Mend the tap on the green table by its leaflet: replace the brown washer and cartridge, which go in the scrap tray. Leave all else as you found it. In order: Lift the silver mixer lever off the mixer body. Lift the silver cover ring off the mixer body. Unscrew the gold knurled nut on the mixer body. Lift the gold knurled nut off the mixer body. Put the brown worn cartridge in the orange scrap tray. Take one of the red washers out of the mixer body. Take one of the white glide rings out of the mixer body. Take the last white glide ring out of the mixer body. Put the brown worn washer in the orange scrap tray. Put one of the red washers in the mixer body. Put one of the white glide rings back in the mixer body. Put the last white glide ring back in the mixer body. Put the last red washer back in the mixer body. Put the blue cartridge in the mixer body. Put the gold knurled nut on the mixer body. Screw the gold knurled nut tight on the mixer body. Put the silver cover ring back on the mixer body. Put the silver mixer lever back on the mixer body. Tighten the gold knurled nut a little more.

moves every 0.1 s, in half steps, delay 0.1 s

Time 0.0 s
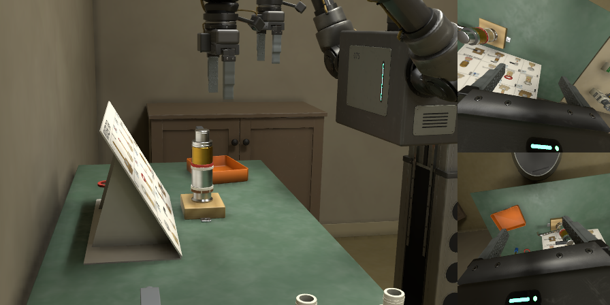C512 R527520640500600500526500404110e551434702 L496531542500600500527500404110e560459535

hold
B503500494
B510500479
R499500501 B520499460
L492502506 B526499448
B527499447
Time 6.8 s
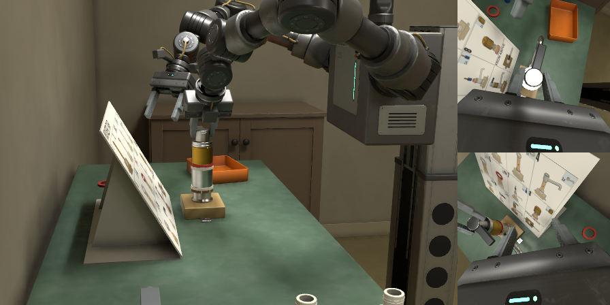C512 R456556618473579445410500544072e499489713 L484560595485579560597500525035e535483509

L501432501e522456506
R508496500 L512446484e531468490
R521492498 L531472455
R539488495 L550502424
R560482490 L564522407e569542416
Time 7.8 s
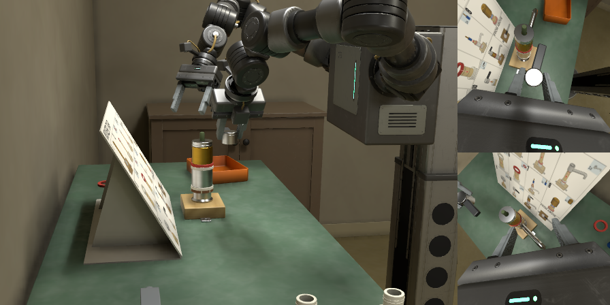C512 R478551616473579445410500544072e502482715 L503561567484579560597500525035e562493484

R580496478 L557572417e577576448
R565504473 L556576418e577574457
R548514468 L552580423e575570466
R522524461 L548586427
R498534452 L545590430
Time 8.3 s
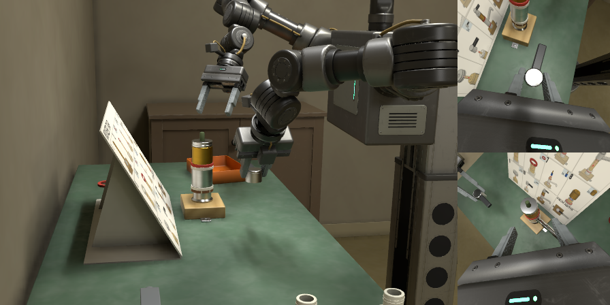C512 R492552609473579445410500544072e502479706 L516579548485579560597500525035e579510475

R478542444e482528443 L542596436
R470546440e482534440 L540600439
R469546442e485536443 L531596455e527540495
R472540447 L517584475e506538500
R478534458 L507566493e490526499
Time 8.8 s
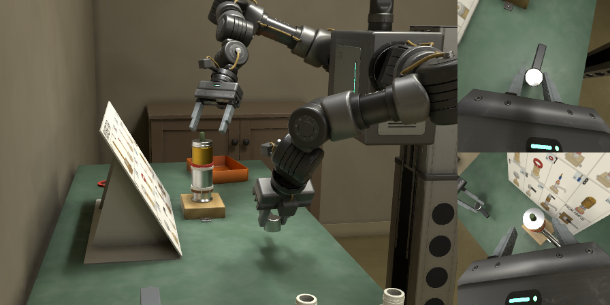C512 R485563595473579445410500544072e499487693 L524603536485579560597499525035e588520473

R483524471 L500544500
R491516483 L499524501
L499510501
hold
hold
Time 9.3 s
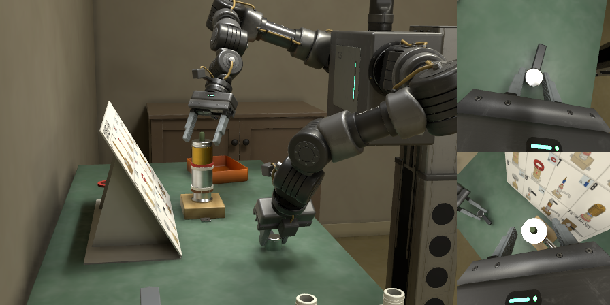C512 R484566592473579445410500544072e498490689 L524607536485579560597500525035e586522473

R500500500
R500500500500500500460 L500500500500500500537
R500500500500500500460
R500498500500500500460
R500498500500500500460
R500498500500500500460 L501500501
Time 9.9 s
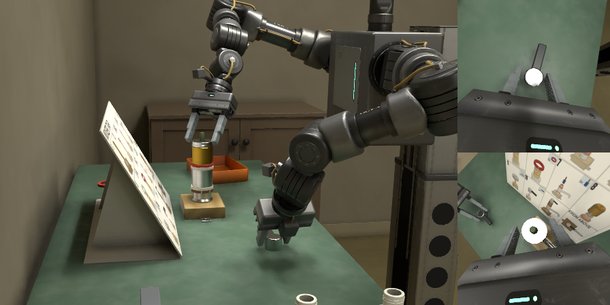C512 R484566592473579445410500544050e498490689 L524607536485579560597500525069e586522473

R500500500500500500490
R500496500500500500490 L501496499
R500474500500500500490 L504480484
R503448500 L507460471
R503426500 L511446461497502500500
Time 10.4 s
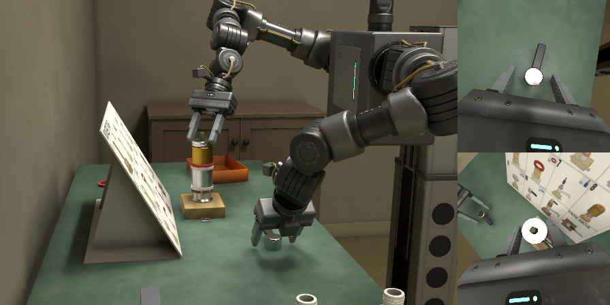C512 R483563592473579445410500544050e499487689 L524605534485579560597500525072e589522472

R500422506 L510442466496506499500
R487440526 L496428496491518498500
R470470554 L477414531487528496500
R453500581e498506582 L463410558481536497500
R442520602e496520596 L460416567479538497500
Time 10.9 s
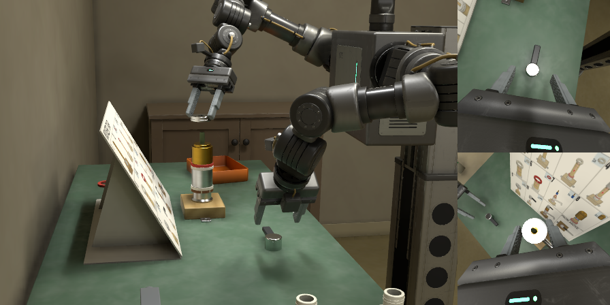C512 R481550597473579445410500544050e501481698 L524589532492582556599500514072e584516473

R440532610e497530601 L462426568479540500500
R444540606e500538598 L466432564480538501500e387426546
R444546603e503542592 L465438562479538502500
R444550600e505546586 L463442561480538504500
R445556602e508548580 L462448563480540504500
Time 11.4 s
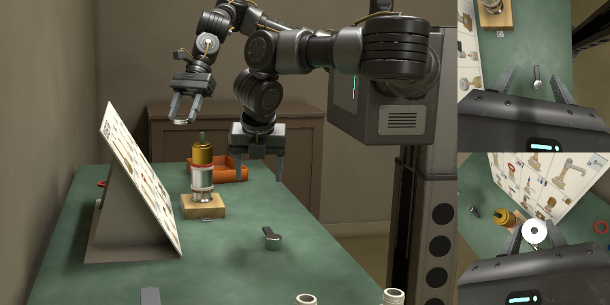C512 R467559621473579445410500544050e501490720 L515573547507591541598500483072e558499484

R445560599e509548573 L462452563482540505500
R448564596 L460454564482538508500
R450568593 L459456565482538508500e426428592
R452572588 L458458567482538511500e435420603
R453578587 L455460570482540511500e442424607
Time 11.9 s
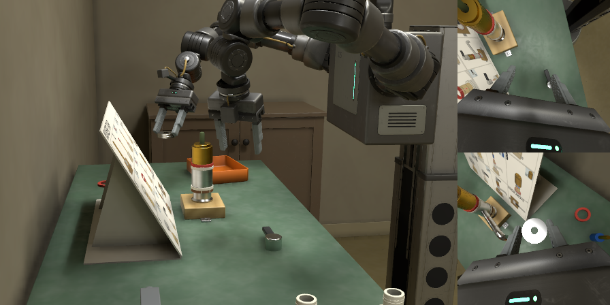C512 R454573643473579445410500544050e503502735 L505562562513596524588500453072e539483505

R453582584 L452462573484538512500e447438609
R457588580 L450466576485538513500e455440614
R459592574 L445470580485538513500e466438623
R463596567 L444476585486538515500e469448626
R475590545 L442486590488536516500
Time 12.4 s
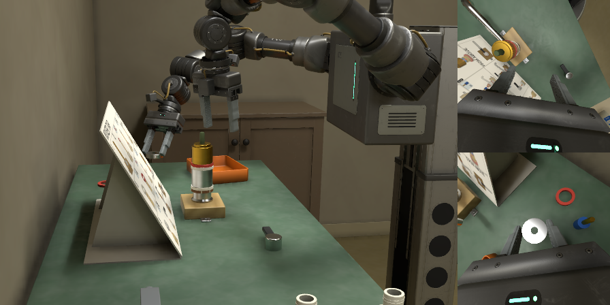C512 R443596663474579444410500543050e504515741 L492553582507600506567499426072e528468532

R488576522 L444502587489530515500
R499556501 L461532557493522510500
R503536497 L484562523497514506500
R501516496 L499590499
L501602496
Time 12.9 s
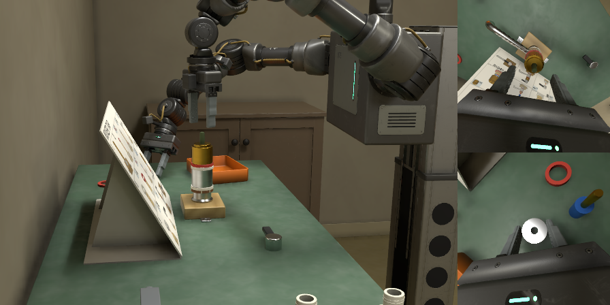C512 R441608666473579444410500544050e503523740 L484559594501600500554499416072e521472547

L500590497
L501568501
L501536501
hold
hold
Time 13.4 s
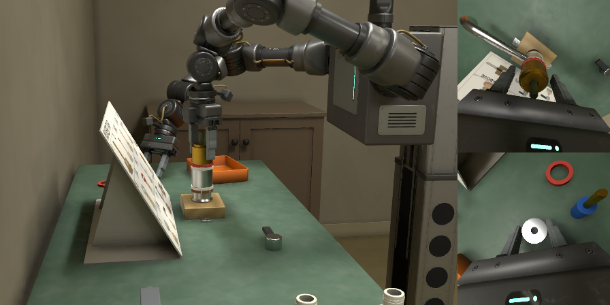C512 R441608666473579444410500544050e503523740 L484576594500600500553500415072e516481546

hold
hold
R501502501500500500522 L500500500500500500467
hold
hold
hold
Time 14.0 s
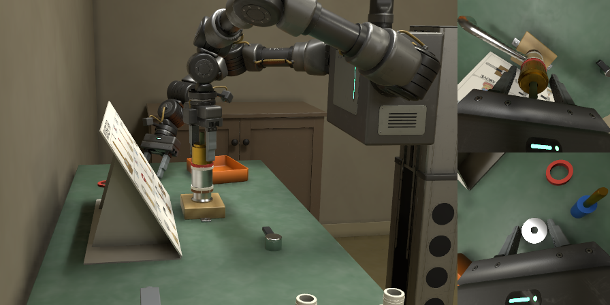C512 R442609666473579444410500544069e503523740 L484576593500600500553500416054e516481546

hold
hold
R501494501 L500500500500494500500
R505486507 L499500499500482500500
R508476515 L499500499500454500500
R511468524 L499500499500414500500
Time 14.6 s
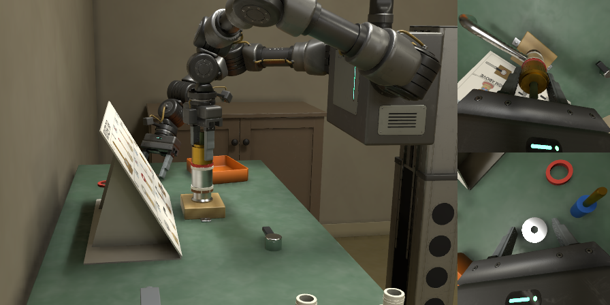C512 R442607667473579444410500544072e504522742 L484576594500600500559500419050e516481546

R514462521 L499500499500382500500
R516460509 L500498500500366500500e494518495
R521454492 L500498500500364500500
R527452476 L500498500500364500500
R532448465 L500498500500364500500e499504499
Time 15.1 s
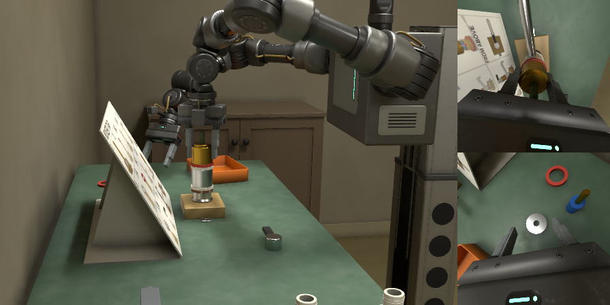C512 R446597668473579444410500544072e507516747 L484576594500600500599500512050e514486544

R535450459 L500498500500364500500
R533450455e497462489 L500500500500364500500e501494501
R533454452 L500498500500364500500e501496501
R532454448 L500498500500366500500
R532454448 L500498500500364500500e501496501
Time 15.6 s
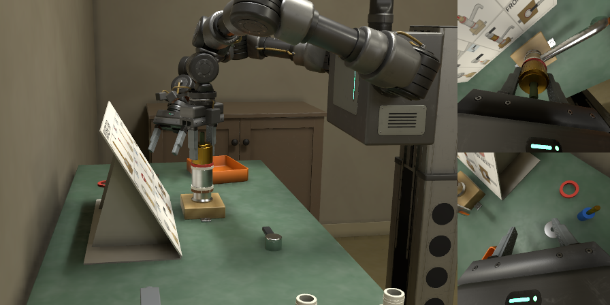C512 R454586659473579444410500544072e507508745 L484576594500600500545500589050e514486544

R530454449 L500498500500366500500
R532454450 L500498500500366500500e501496501
R532458450 L500498500500366500500e501496501
R529456451 L500498500500364500500
R528462455 L500498500500364500500e501494501
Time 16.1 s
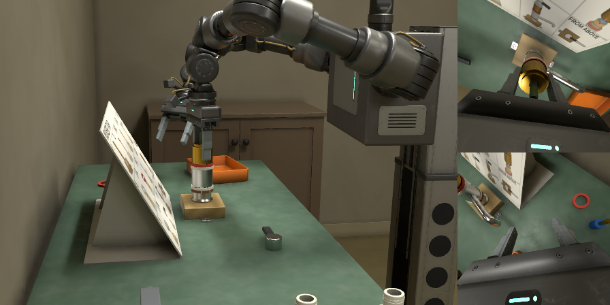C512 R461576647473579444410500544072e505501739 L484576593500600500443500582050e514486544

R522466461 L500498500500364500500
R520474469 L500498500500364500500e501496501
R515482478 L500498500500364500500e501494501
R511488485 L500496500500364500500
L500496500500366500500e501494501
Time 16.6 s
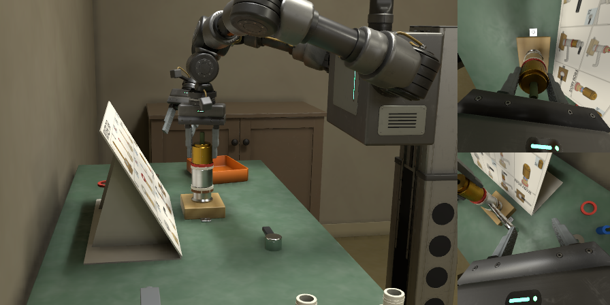C512 R466570640473579445410500544072e504497735 L484576593500600500401500487050e514486544

L500496500500364500500e501496501
L500494500500366500500
L500494500500372500500e499506499
L500494500500386500500e503494500
L500494500500416500500
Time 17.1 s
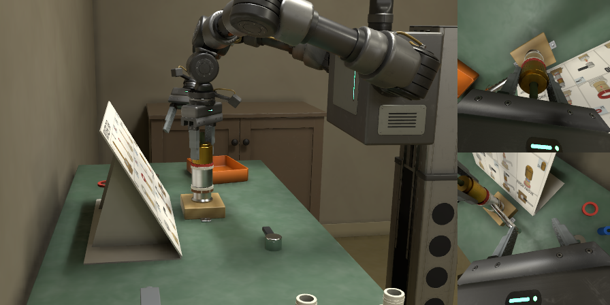C512 R466569639473579445410500544072e504497735 L484576594500600500463500407050e514486543

L500494500500454500500
hold
hold
hold
L499494499500512500510
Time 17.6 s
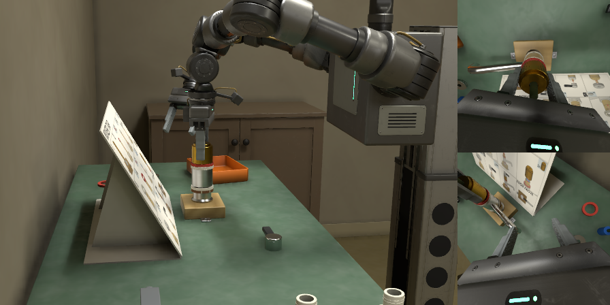C512 R466569639473579444410500544072e504497735 L484576594500600500491500400050e514486543

L499494499500528500500
L499494499500566500500
L500494500500600500500e507476510
L503500500500622500500
L503502500499626501500
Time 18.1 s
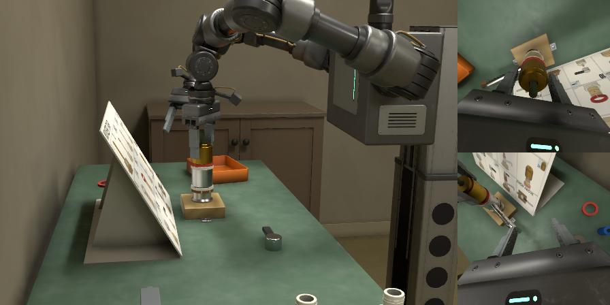C512 R466569639473579444410500544072e504497735 L484575593500600500439500421060e515483545

L500502500500630500500e508476515
L500500500499628499500
L500498500500628500500
L500500500500628500500
L500500500500628500500e509476514
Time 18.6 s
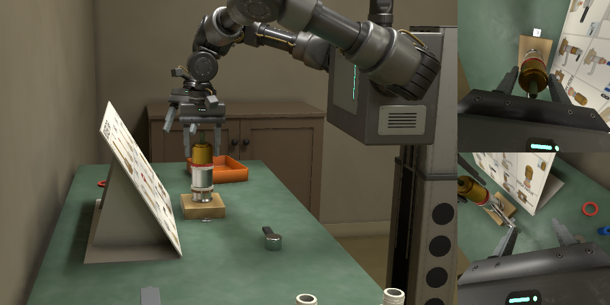C512 R466569640473579444410500544072e504497735 L484575593500600500401500512060e517478547

L500500500500628500500
L500498500500628500500
L501500501500628500500e504492504
L501500499500628500500
L501500499500628500500e500502497
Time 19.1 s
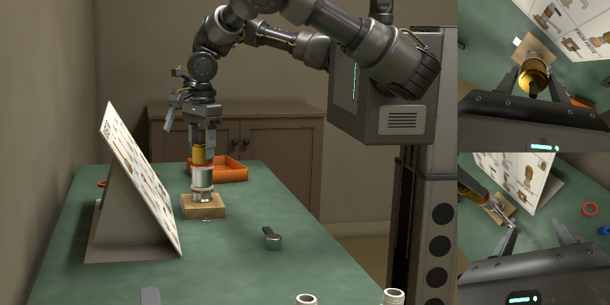C512 R466569640473579444410500544072e504497735 L484575594500600500460500592060e518474550

L500500500500628500500
L500500500500628500500e497506494
L500500500500628500500
L500500500500628500500e498504496
L500500500500628500500
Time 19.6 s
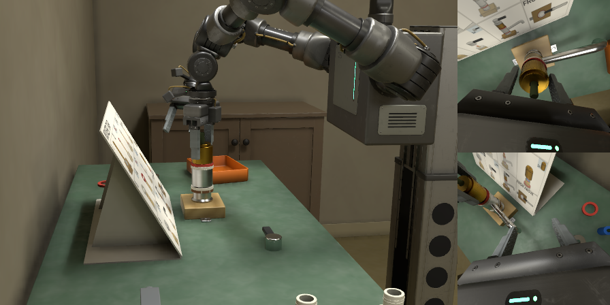C512 R466569639473579444410500544072e504497735 L484575593500600500558500581060e518474550

L500500500500628500500e500500500
L500498500500630500500e500502497
L503500500500628500500
L500500500500628500500e499502499
L500500500500628500500
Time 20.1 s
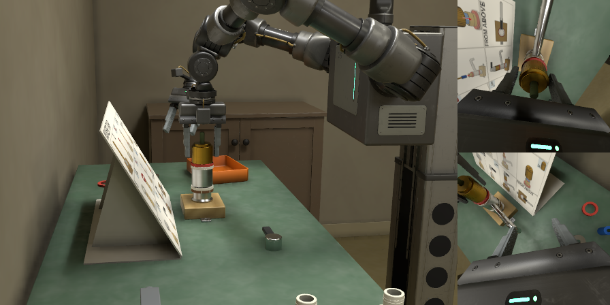C512 R466569639473579444410500544072e504497735 L484575594500600500598500482060e519474550

L500500500500628500500e499502499
L500500500500626500500e500502500
L500500500499616499500
L500500500499596499500
L500498500500560500500
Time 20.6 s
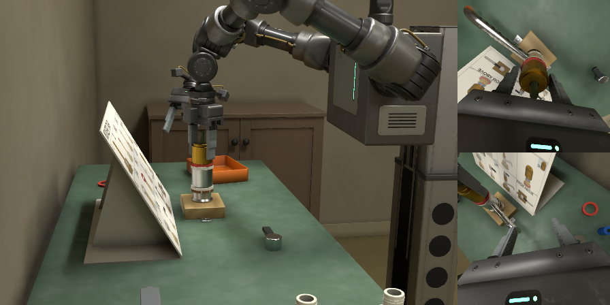C512 R466569639473579445410500544072e504497735 L484575593500600499552499414060e519473551

hold
L501500499500506500500
hold
hold
L500500500500488500479
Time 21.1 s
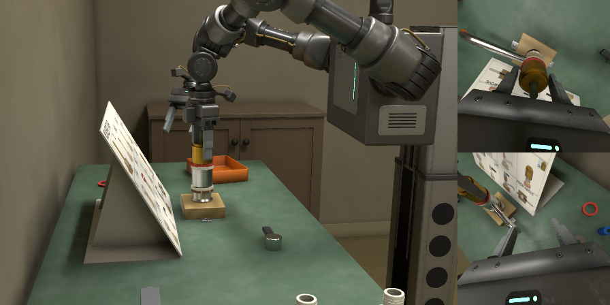C512 R466569639473579444410500544072e504497735 L484575593500600500541500409060e519473551

L500498500500472500500
L500498500500432500500
L500500500500396500500
L500500500500370500500
L500500500500364500500
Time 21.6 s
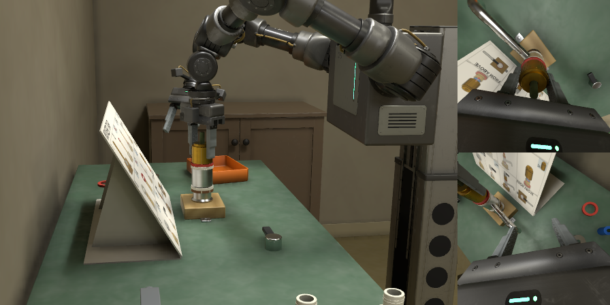C512 R466569639473579444410500544072e504497735 L484575593500600500585499447051e518476549

L500500500501362501500
L500500500500362500500e492520488
L500500500501362501500
L500500500500364500500
L500500500499362501500
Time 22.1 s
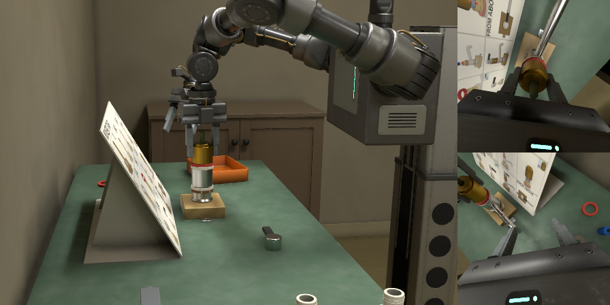C512 R466569639473579444410500544072e504497735 L484575593501600500586500552051e516482545

L500500500499362501500
L500500500499364501500
L500500500499364501500e498506496
L499500499499364501500e501496501
L499500499499362501500
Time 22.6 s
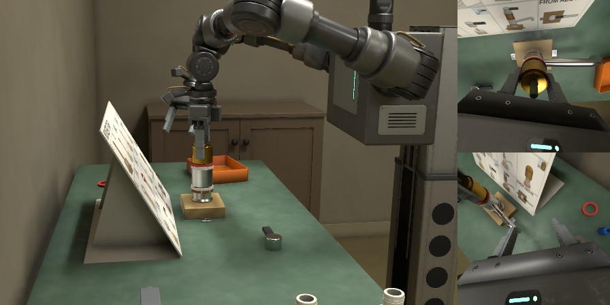C512 R466569639473579444410500544072e504497735 L484575594500600500493500600051e515485544

L499500499499362501500e501496501
L499500499499362501500
L499500499499362501500e502494504
L499500499500364500500e501496501
L499500499500362500500
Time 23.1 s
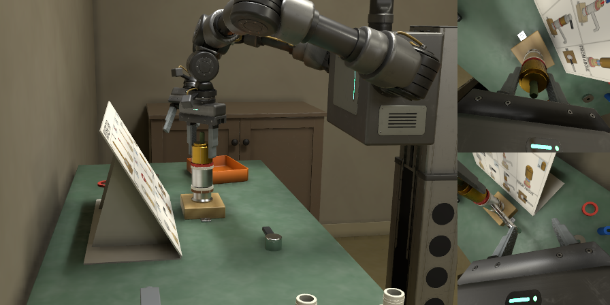C512 R466569640473579444410500544072e504497735 L484575594500600500408500538051e515485544

L500498497500362500500e503492503
L500498497500362500500
L501496499500364500500e503490503
L501496499500362500500e501494501
L501496499500366500500
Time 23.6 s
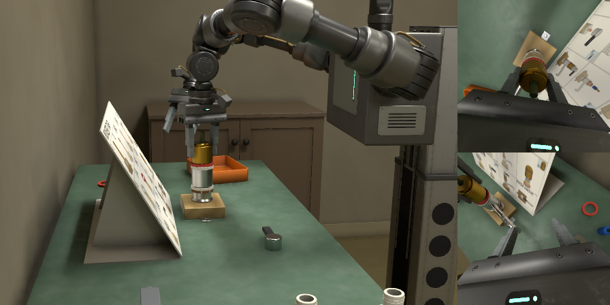C512 R466569640473579444410500544072e504497735 L484575594500600500424500435051e515485544

L501496499500378500500
L501496499500398500500
L501496499500436500500
L501496499500470500500
hold
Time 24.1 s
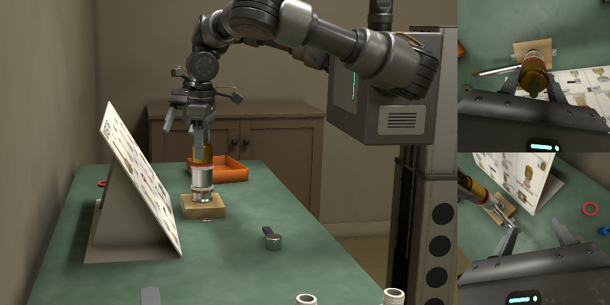C512 R466569640473579444410500544072e504497735 L484575594500600500484500401051e514488543

hold
hold
L501496499500512500510
L501496499500530500500e503488506
L501496499500568500500
L501498501500606500500
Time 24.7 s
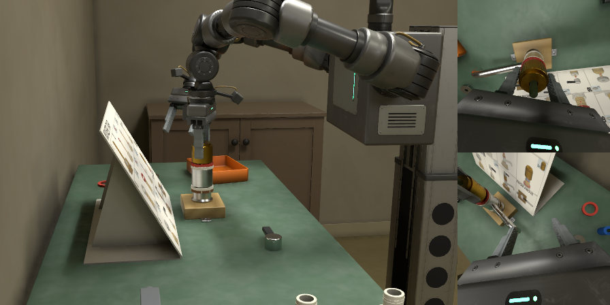C512 R466569639473579444410500544072e504497735 L484574593500600500473500404061e514486543

L501500501500630500500e508476512
L500500500500636500500
L500502500500638500500
L500500500500638500500e506476514
L500502500500636500500
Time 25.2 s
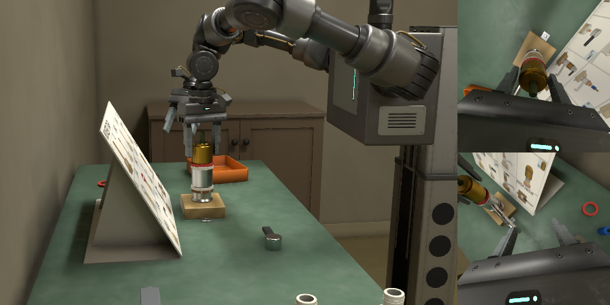C512 R466569639473579444410500544072e504497735 L484574593500600500404500473061e516481545

L500500500500636500500
L500502500500636500500e509476517
L500500500500638500500
L500498500500636500500
L501498501500636500500
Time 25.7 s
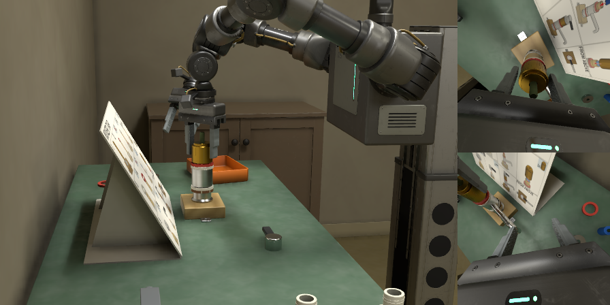C512 R466569639473579444410500544072e504497735 L484575593500600500432500573061e518476549

L501500499500638500500e505488507
L501502499500636500500
L500500500500636500500e500502497
L500500500500636500500
L500500500500638500500e498504496
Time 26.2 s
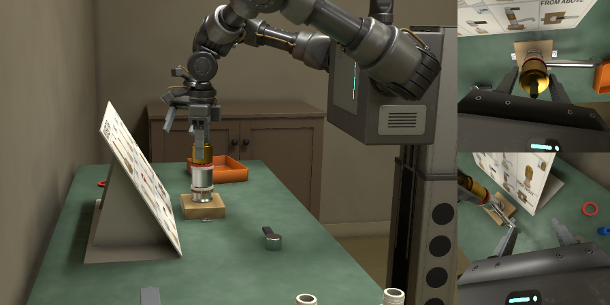C512 R466569639473579444410500544072e504497735 L484575593500600500535500594061e519474550

L500500500500636500500
L501500501500636500500e498504496
L500500500500636500500
L500502500500636500500e499504499
L500500500500636500500e500500500
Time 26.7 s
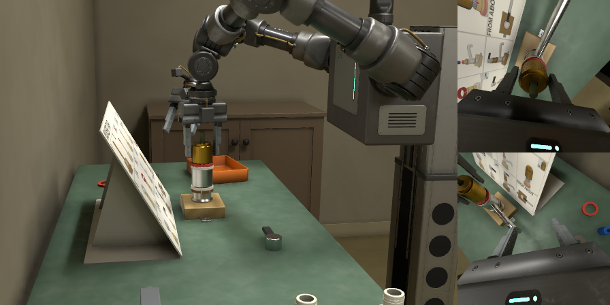C512 R466569639473579444410500544072e504497735 L484575593500600500599500512061e519474550

L501502499500638500500e497504497
L500500500500634500500e499502499
L500500500499624499500
L500500500499604499500
L500500500500566500500
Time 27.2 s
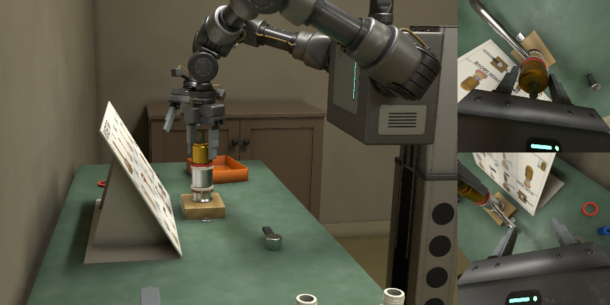C512 R466569639473579445410500544072e504497735 L484575593500600500560500420061e519473551

hold
hold
hold
hold
L500500500500488500478
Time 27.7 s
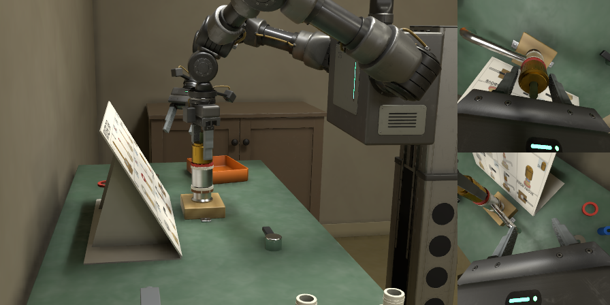C512 R466569639473579445410500544072e504497735 L484575593500600500542500409061e519473551

L500500500500472500500
L500500500500432500500
L501498499500396500500
L501498499500370500500
L500498500500364500500
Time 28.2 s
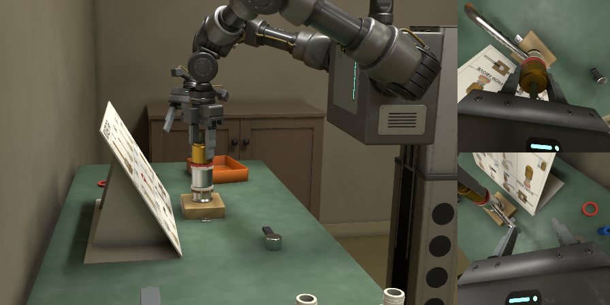C512 R466569639473579444410500544072e504497735 L484575593500600500579500439049e518476549

L500498500500362500500
L500498500500362500500e492522488
L500498500500364500500
L500498500500364500500
L500498500500364500500
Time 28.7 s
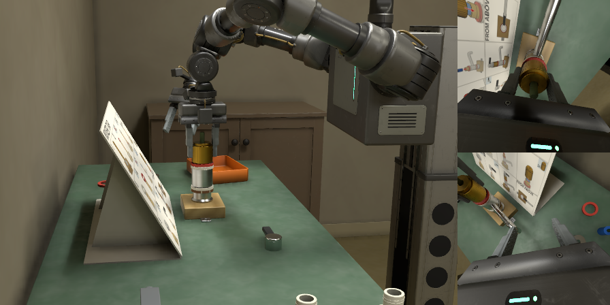C512 R466569639473579444410500544072e504497735 L484575593500600500590500543049e516482545

L500498500500364500500e494520489
L500498500501364501500
L500498500500362500500e498506496
L500498500500362500500e500500500
L500498500500364500500e501496501
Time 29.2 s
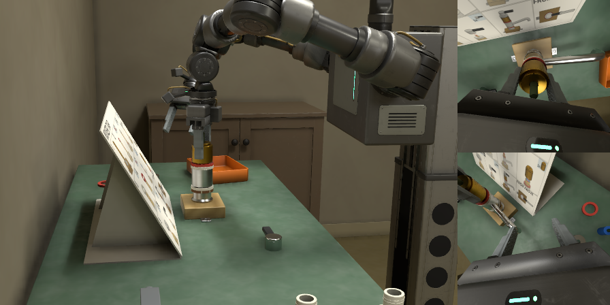C512 R466569639473579444410500544072e504497735 L484575594500600500502500600049e515485544

L499498499500364500500e501494501
L499498499499364501500
L499498499499362501500e501496501
L500498497500364500500e501498501
L500498497500362500500
